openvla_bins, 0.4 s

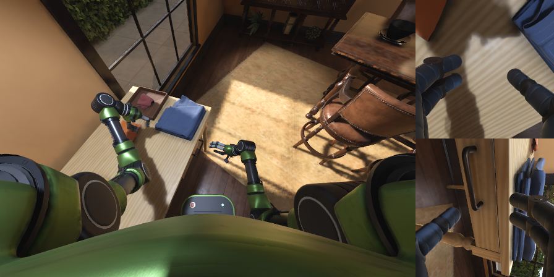R 39 64 896, -85 -9 51, -38 -56 -74, 54, tips 0 -36 145, 12 35 147, -12 35 147. L -389 -68 814, 0 47 88, 94 -31 16, 50, tips 0 34 145, 12 -33 147, -12 -33 147. Base. Head 0 62. Camera 1625, 0 -47 -88

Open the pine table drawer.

124 132 139 129 126 128 110 128 128 128 128 128 128 128 128 128 128 128 128 128 128 128 101 128 128 128 128 128 128 128 128 128 128 128 128 128 128
